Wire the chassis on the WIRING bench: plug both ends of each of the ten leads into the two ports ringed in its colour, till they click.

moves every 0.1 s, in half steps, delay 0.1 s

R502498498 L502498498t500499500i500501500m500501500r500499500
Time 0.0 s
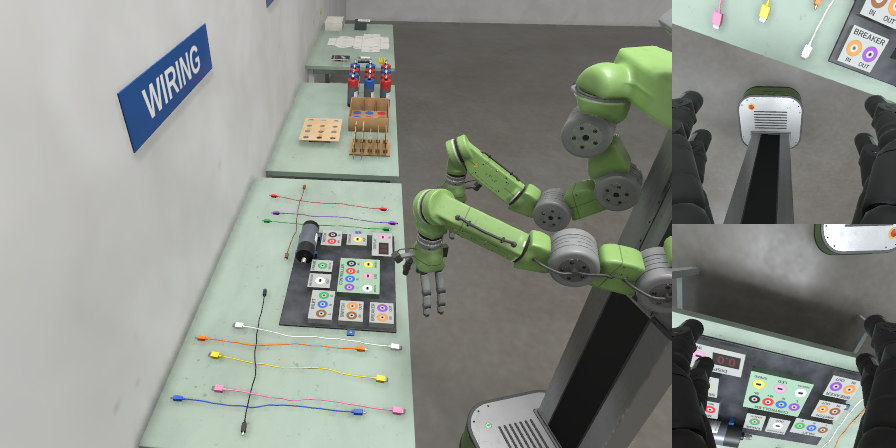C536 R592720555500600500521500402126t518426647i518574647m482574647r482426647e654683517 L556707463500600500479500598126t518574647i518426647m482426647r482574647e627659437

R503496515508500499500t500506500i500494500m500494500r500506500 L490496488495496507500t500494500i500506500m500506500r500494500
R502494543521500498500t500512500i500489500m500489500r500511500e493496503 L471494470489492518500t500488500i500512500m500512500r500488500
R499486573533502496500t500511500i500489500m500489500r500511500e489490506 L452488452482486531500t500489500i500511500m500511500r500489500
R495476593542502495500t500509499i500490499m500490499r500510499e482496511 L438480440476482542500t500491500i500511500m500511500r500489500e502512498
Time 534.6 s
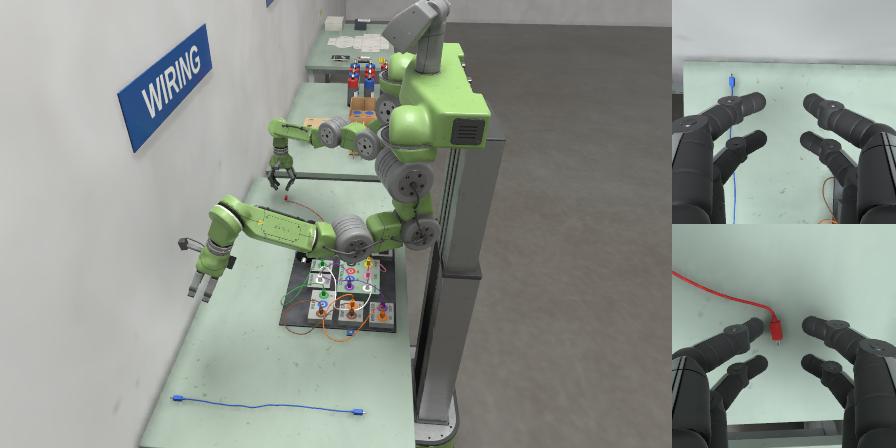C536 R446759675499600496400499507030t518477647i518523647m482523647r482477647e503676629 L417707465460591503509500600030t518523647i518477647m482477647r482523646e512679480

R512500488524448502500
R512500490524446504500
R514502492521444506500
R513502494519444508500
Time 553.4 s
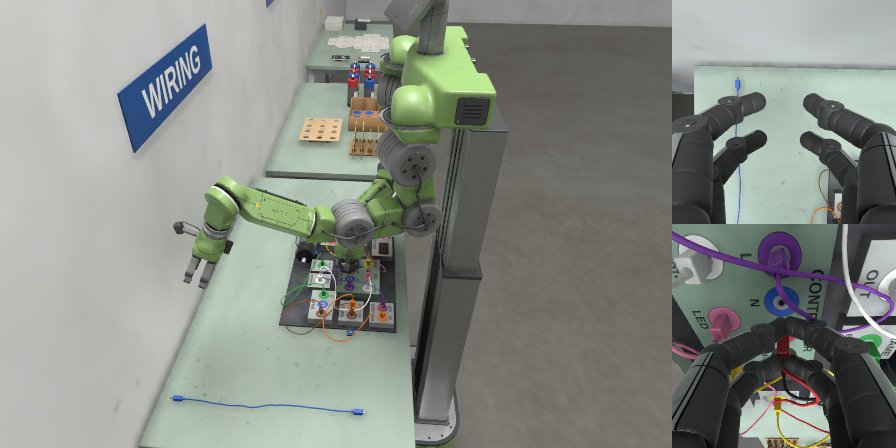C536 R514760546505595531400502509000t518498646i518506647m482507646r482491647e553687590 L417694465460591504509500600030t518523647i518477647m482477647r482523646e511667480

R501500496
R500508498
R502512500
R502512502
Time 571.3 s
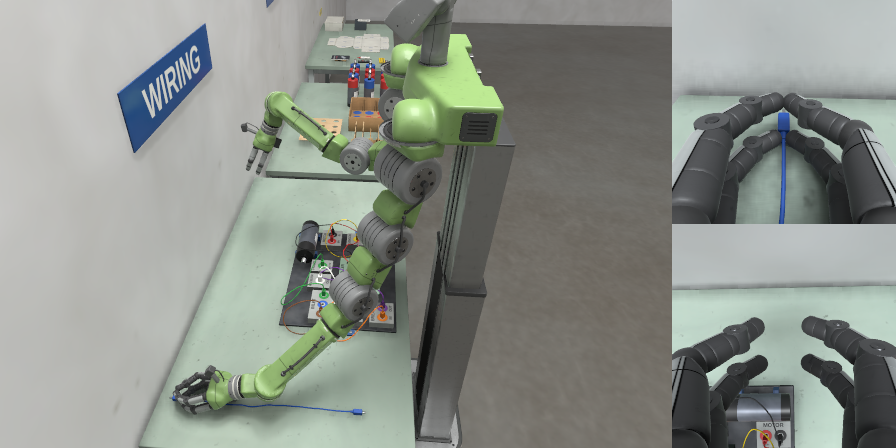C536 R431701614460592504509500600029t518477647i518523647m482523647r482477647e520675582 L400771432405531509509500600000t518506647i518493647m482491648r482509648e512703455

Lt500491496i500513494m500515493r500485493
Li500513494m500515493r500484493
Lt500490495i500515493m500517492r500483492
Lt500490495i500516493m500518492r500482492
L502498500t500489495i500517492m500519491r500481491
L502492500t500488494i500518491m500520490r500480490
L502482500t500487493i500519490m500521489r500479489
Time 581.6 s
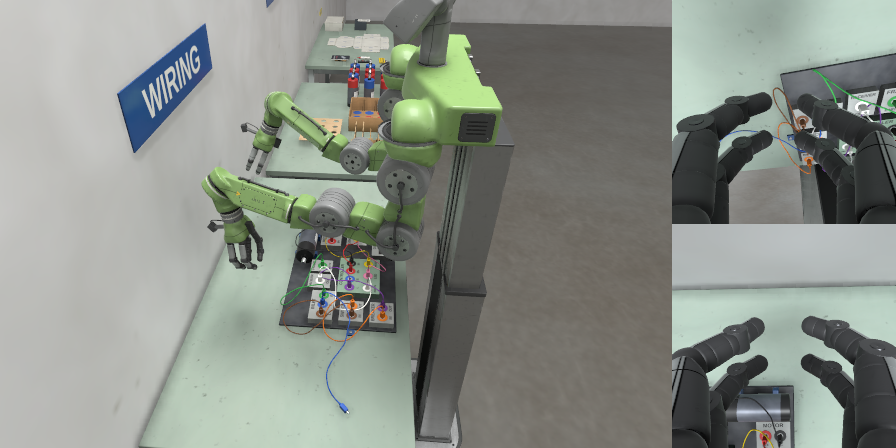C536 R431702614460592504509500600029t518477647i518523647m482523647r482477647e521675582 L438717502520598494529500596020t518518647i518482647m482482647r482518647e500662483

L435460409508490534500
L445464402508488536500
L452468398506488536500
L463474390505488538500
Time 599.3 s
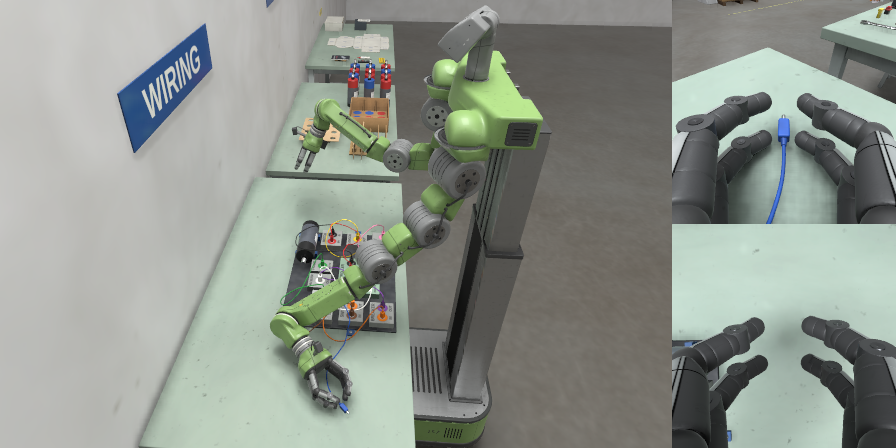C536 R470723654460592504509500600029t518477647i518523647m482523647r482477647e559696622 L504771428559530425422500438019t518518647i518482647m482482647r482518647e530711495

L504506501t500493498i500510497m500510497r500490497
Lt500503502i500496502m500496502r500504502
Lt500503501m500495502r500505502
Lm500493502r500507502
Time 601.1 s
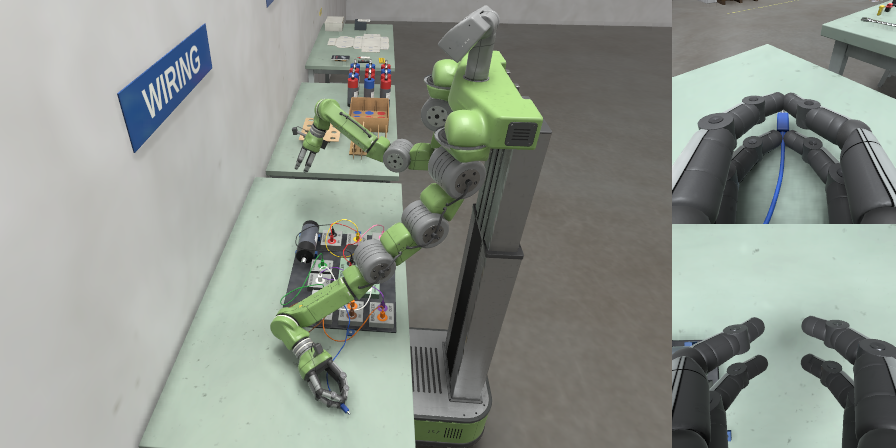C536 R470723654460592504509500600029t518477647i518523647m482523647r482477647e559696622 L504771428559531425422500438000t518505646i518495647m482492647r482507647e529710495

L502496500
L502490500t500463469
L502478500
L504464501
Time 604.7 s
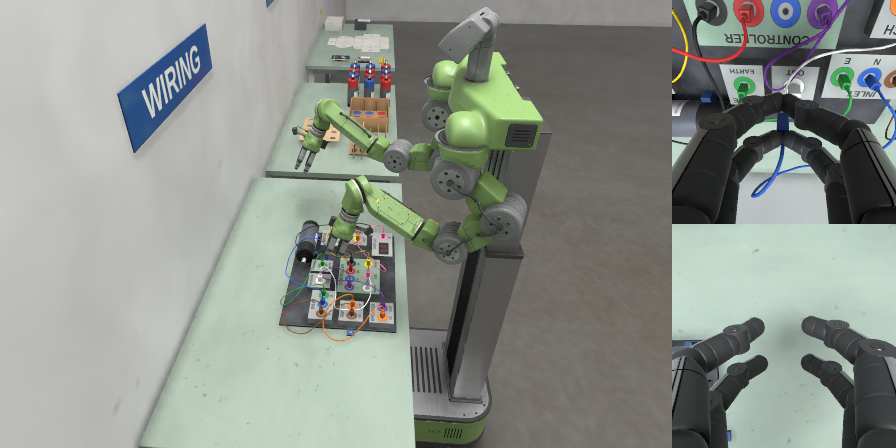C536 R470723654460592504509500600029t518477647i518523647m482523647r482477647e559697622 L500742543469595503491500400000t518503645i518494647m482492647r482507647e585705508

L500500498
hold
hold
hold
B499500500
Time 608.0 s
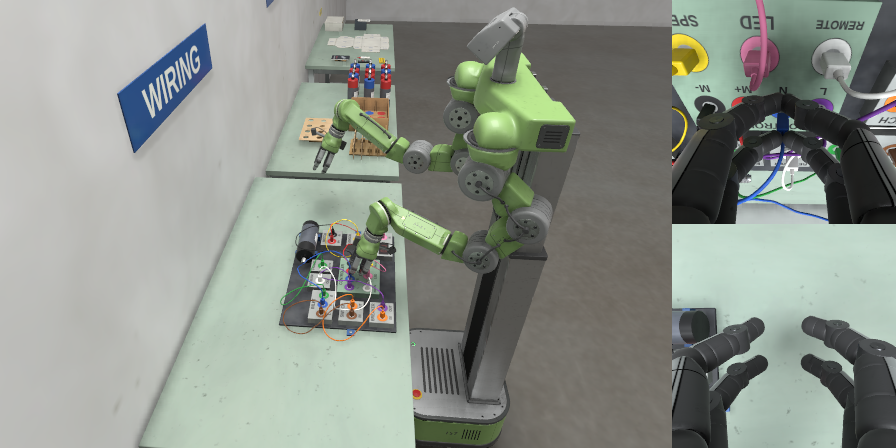C536 R487723653460592504509500600029t518477647i518523647m482523647r482477647e577697621 L519761541469595503491500400000t518503645i518494647m482492647r482507647e606710504

L502510498
hold
hold
hold
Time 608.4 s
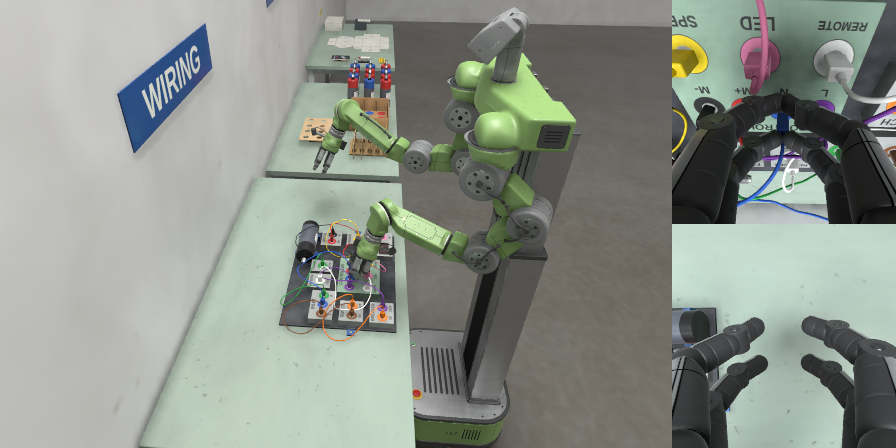C536 R488723653460592504509500600029t518477647i518523647m482523647r482477647e576697621 L519761541469595503491500400000t518503645i518494647m482492647r482507647e606710504

L500514498
L500518498
L500520498
L503522496
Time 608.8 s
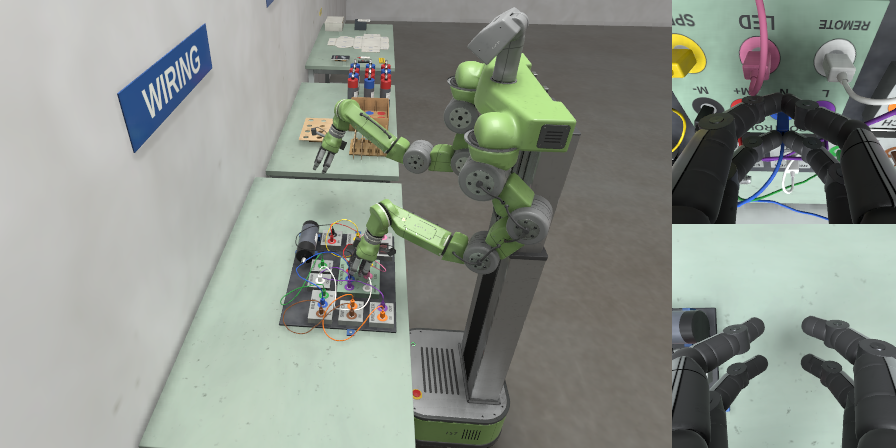C536 R487723653460592504509500600029t518477647i518523647m482523647r482477647e576697621 L518762541468595503491500400000t518503645i518494647m482492647r482507647e606711504

L505526497
L503528496
hold
Lr500449449
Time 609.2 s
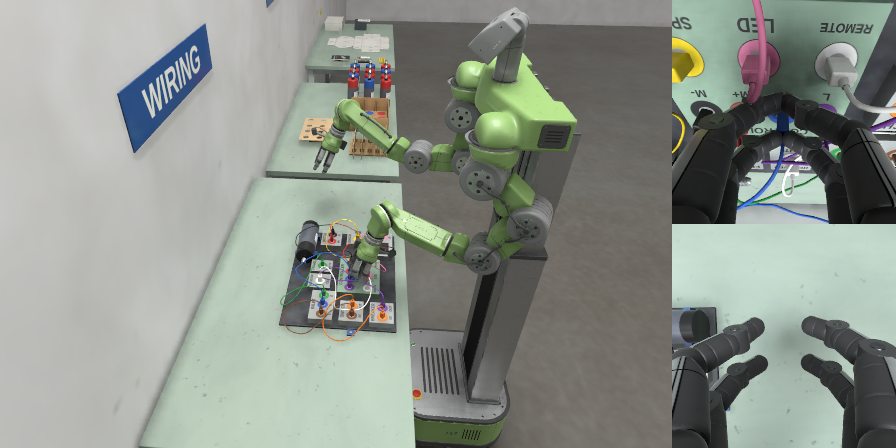C536 R488723653460591504509500600029t518477647i518523647m482523647r482477647e576697621 L519763541467594503491500400000t518503645i518494647m482492647r482507647e607711504

L500514498
L500506498
hold
L500506498
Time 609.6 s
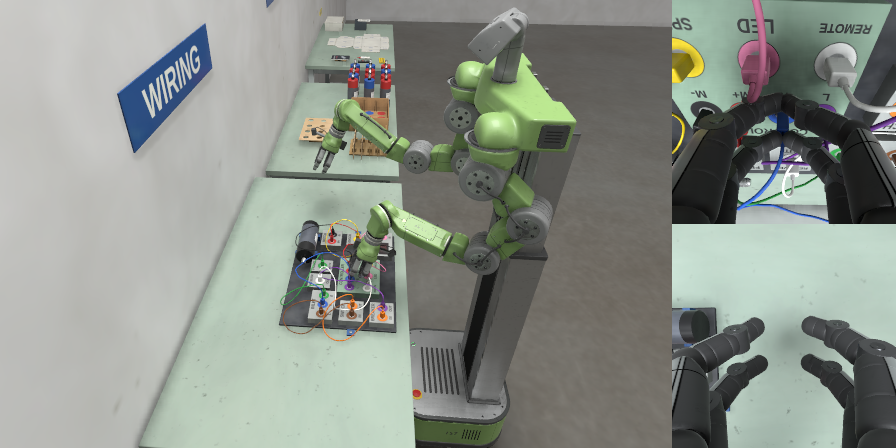C536 R487723653460592504509500600029t518477647i518523647m482523647r482477647e577697621 L519763541468595503491500400000t518503645i518494647m482492647r482507647e607711504

hold
hold
L502510498
L502514498
L502520498
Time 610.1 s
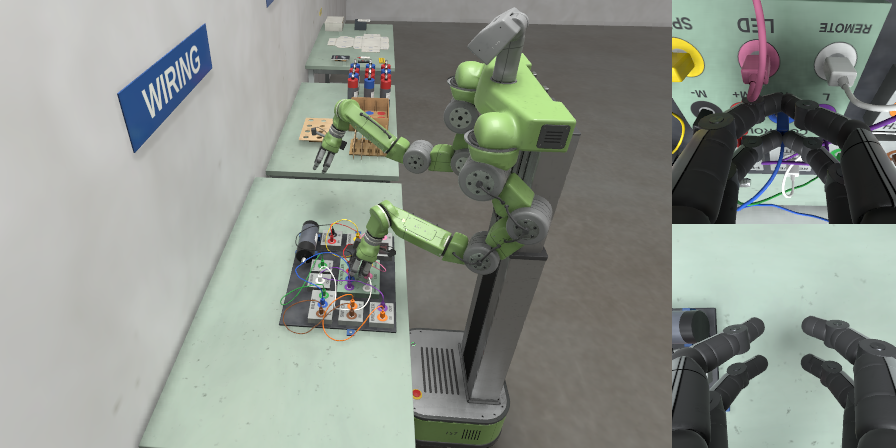C536 R487723653460592504509500600029t518477647i518523647m482523647r482477647e576697621 L519763541468595503491500400000t518503645i518494647m482492647r482507647e606711504

L503524496
L503528496
L503532496
hold
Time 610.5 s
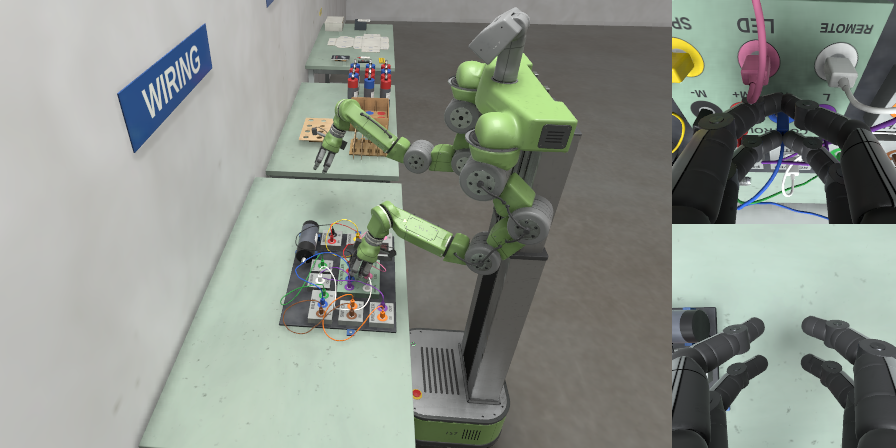C536 R488723653460591504509500600029t518477647i518523647m482523647r482477647e576697621 L519763541467594503491500400000t518503645i518494647m482492647r482507647e607711504

hold
Re500498500 L500518498e493518505
L500506498
L500504498
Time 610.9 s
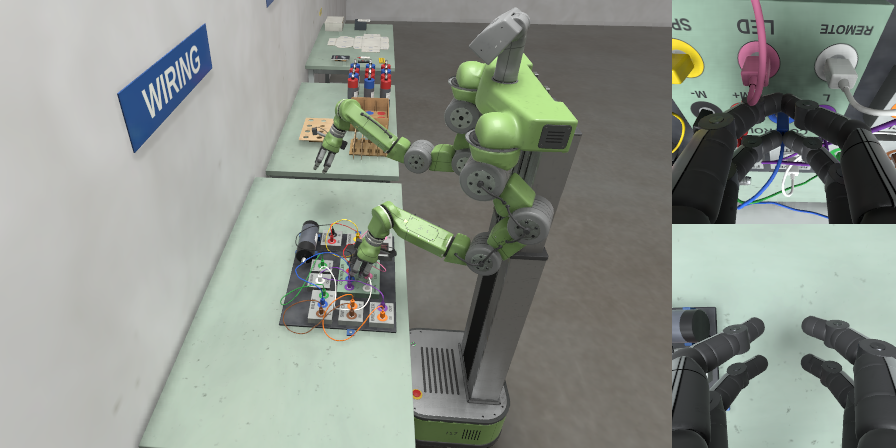C536 R488723653460591504509500600029t518477647i518523647m482523647r482477647e577697621 L519763541467594503491500400000t518503645i518494647m482492647r482507647e607712504

Lr500449449
hold
hold
L500502500t500467474i500549454m500549456r500452455
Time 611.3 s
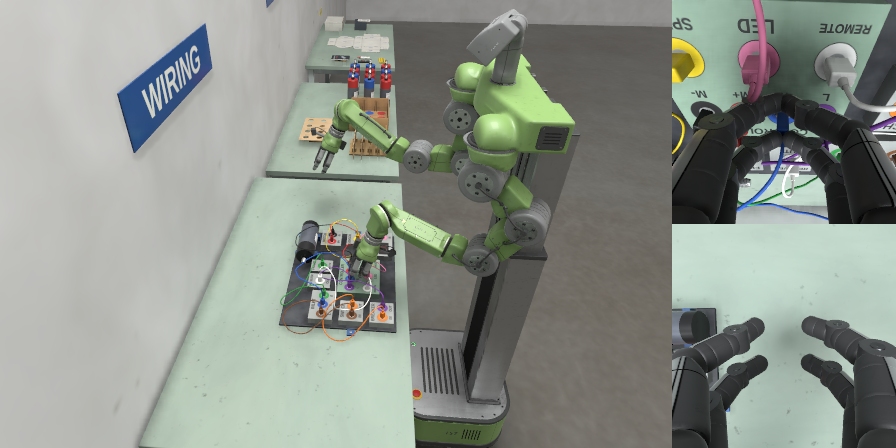C536 R487723653460592504509500600029t518477647i518523647m482523647r482477647e577697621 L519763541469595503491500400000t518503645i518494647m482492647r482507647e606713504

L502498500500500500500t500483488i500531477m500532478r500469478
Lt500503499i500503496m500505496r500496496
L502496500t500511502i500491500m500494500r500508500
L502494498t500509502m500493500r500509500
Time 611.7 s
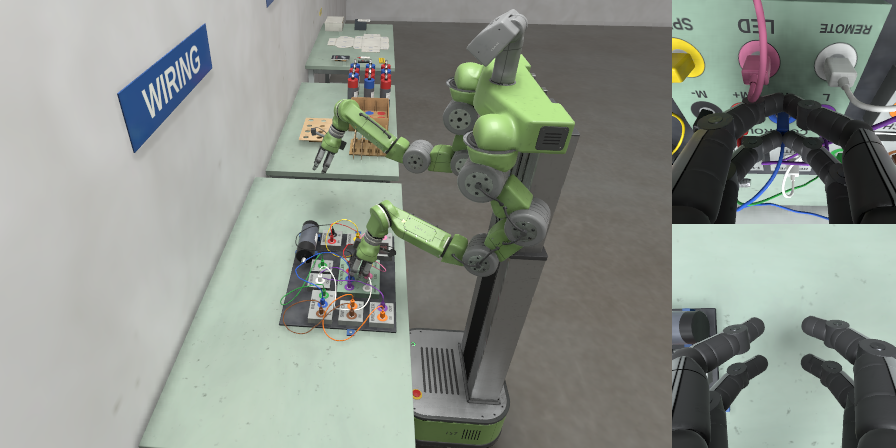C536 R487723653460592504509500600029t518477647i518523647m482523647r482477647e577697621 L519763541469595503491500400000t518505645i518495646m482492646r482507646e606713504

L502488498m500493500r500508500
L502480498m500497500r500503500
L500470500
L502456500
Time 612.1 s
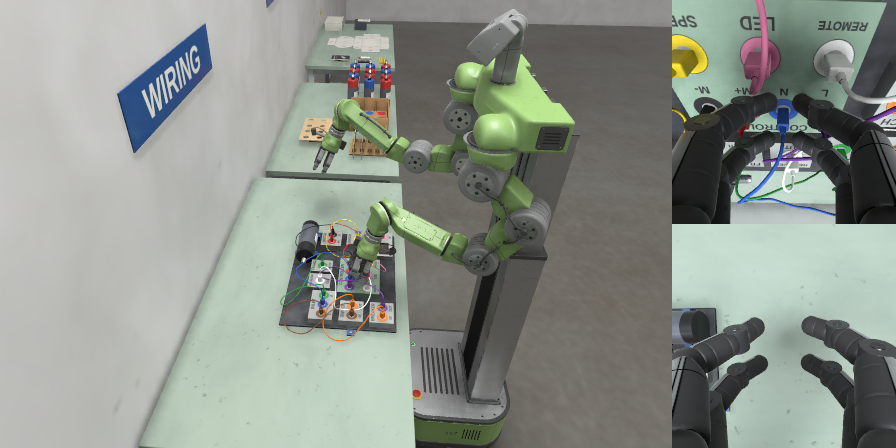C536 R487723653460592504509500600029t518477647i518523647m482523647r482477647e577697621 L519760541468595503491500400012t518514647i518486647m482485646r482516646e606712504

L498446498500498500500
L485450495500492500500
L465458492500482498500
L440450493499464494500
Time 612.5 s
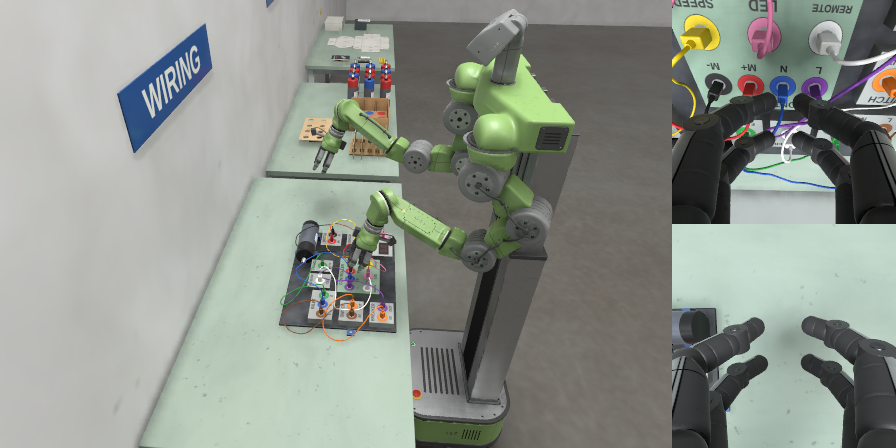C536 R487723653460592504509500600029t518477647i518523647m482523647r482477647e577697621 L517750541468595502494500400012t518514647i518486647m482485646r482515646e604709505

L421438496499450492500e398470548
L418434505502444490500e389466551
L426442513503442492500t500503500i500497500m500498501r500502501e394462546
Re496506501 L437448521503442492500t500509500i500491500m500492501r500508501e405458543
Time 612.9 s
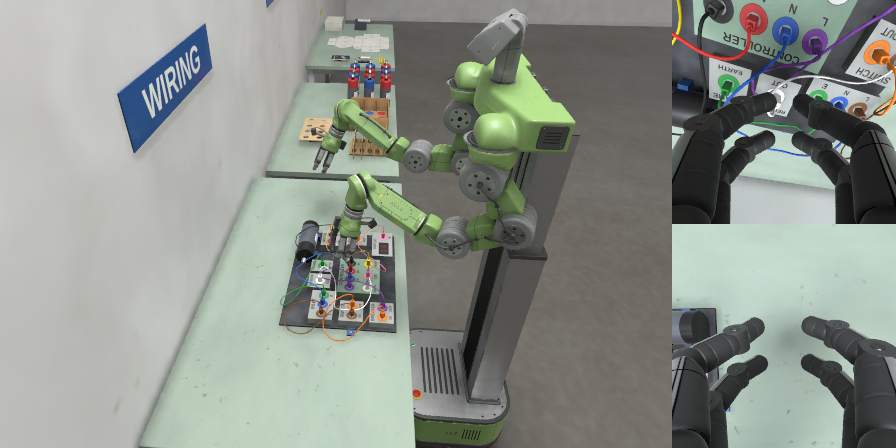C536 R487723653460592504509500600029t518477647i518523647m482523647r482477647e577696621 L502739540475597493526500403012t518514647i518486647m482485646r482515646e584704515

Re496512501 L446454527503442492500t500514500i500486500m500487500r500513500e413452541
L452458530505442495500t500516500i500483500m500483500r500517500
L455462534507440495500t500517500i500482500m500482500r500518500
L463468538507440495500t500517500i500482500m500482500r500518500
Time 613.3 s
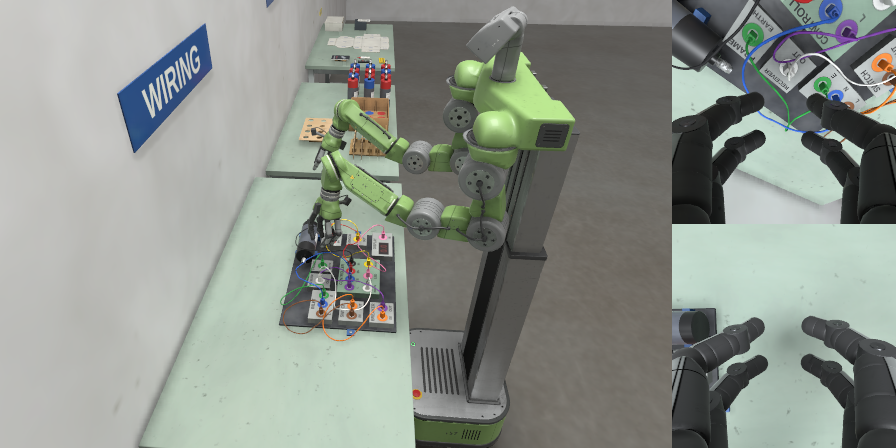C536 R487723653460591504509500600029t518477647i518523647m482523647r482477647e577697621 L490729546485598487564499423039t518528647i518473647m482473647r482527647e565693523

L468470543509442496500t500517500i500481500m500482500r500518500
L473474546509442498500t500517500i500481500m500481500r500519500
L479476547509442498500t500517499i500481499m500481499r500519499
L489478551510442500500t500513499m500486499r500514499e465468526
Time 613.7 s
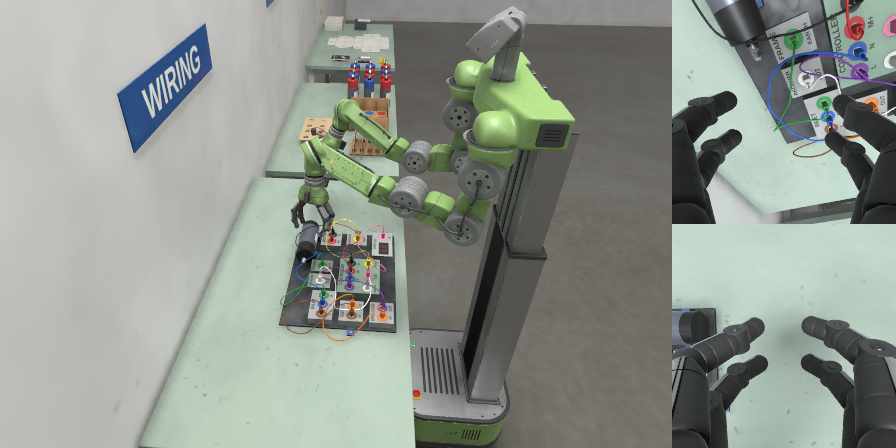C536 R487723653460592504509500600029t518477647i518523647m482523647r482477647e577697621 L482723555495599487591499458084t518550647i518450647m482451647r482549647e553679530

L496480554510442500500e471484525
Re498496500 L504482558510442500500t500503500i500497500m500497500r500503500e479490525
L513484561510442502500e487492524
L528488570509440504500e504498525
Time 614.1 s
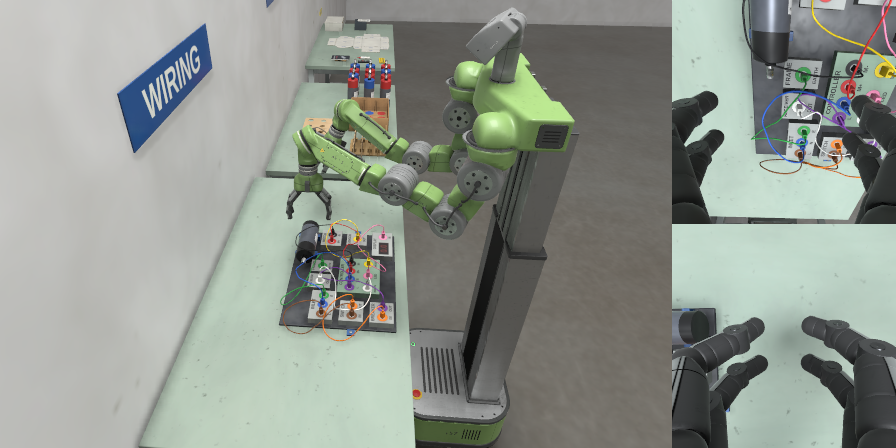C536 R487723653460592504509500600029t518477647i518523647m482523647r482477647e577697621 L481719567501600493600499500109t518563646i518438646m482437646r482563646e547673536

L538492570509444504500e514502523
L535492553508460501500e513502517
L527496531506476501500e508502510
L514498513502488500500e504500503
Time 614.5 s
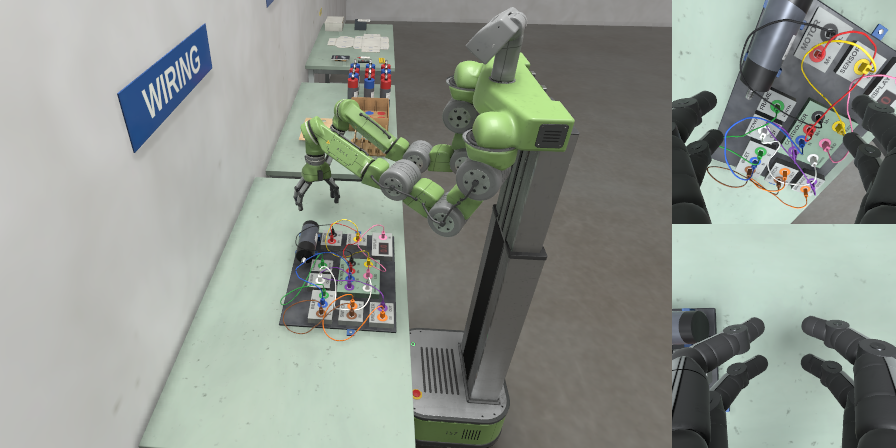C536 R487723653460592504509500600029t518477647i518523647m482523647r482477647e577697621 L487717582500600499593500537110t518563647i518437647m482437647r482563647e549673541

L506500501e498500502
Le496500499
hold
hold
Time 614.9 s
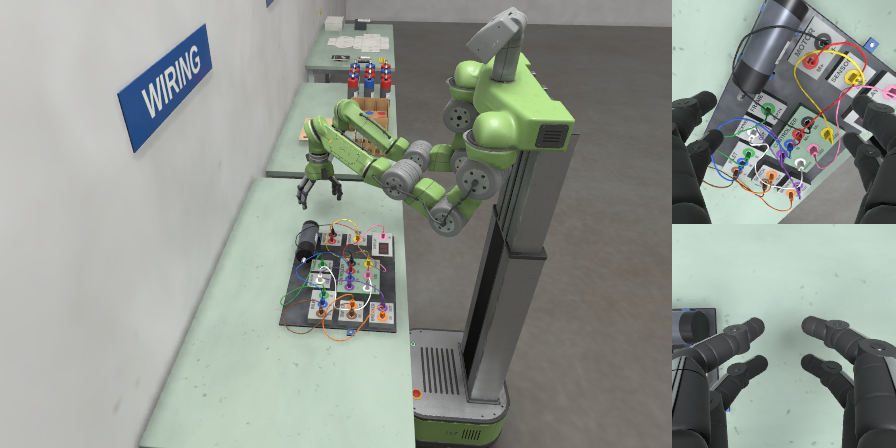C536 R487723653460592504509500600029t518477647i518523647m482523647r482477647e577697621 L488717584500600500591500542110t518563647i518437647m482437647r482563647e550673541

hold
hold
hold
hold
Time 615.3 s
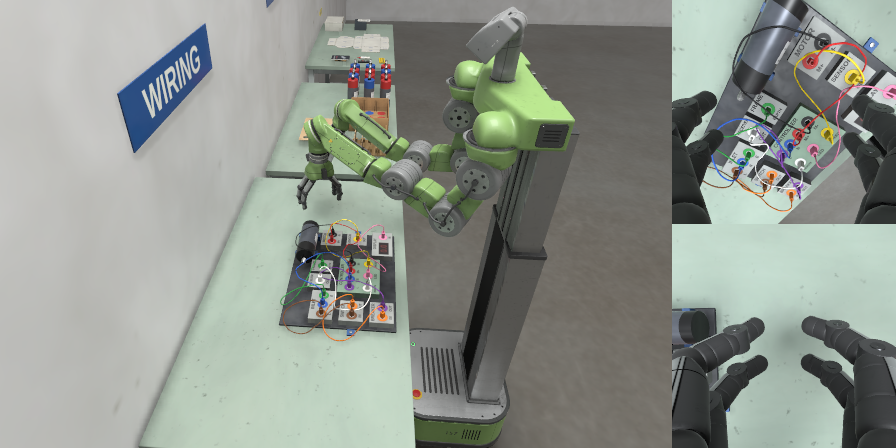C536 R487723653460592504509500600029t518477647i518523647m482523647r482477647e577697621 L488717584500600500591500542110t518563647i518437647m482437647r482563647e550673541

hold
hold
hold
hold
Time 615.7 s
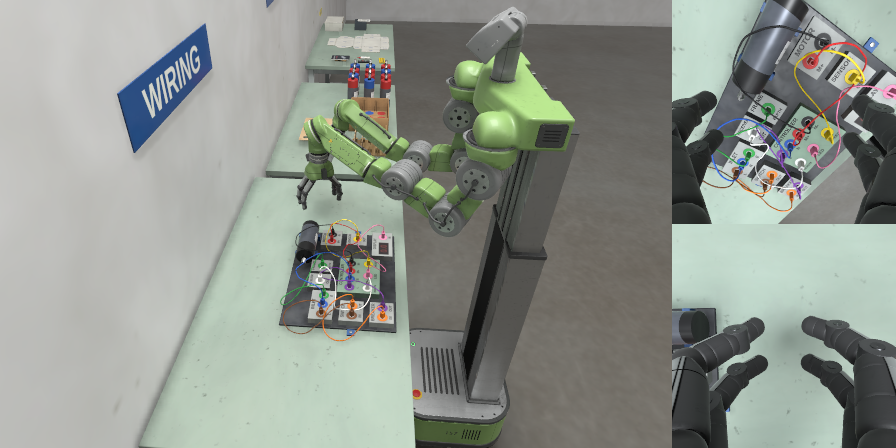C536 R487723653460592504509500600029t518477647i518523647m482523647r482477647e577697621 L488717584500600500591500542110t518563647i518437647m482437647r482563647e550673541

done
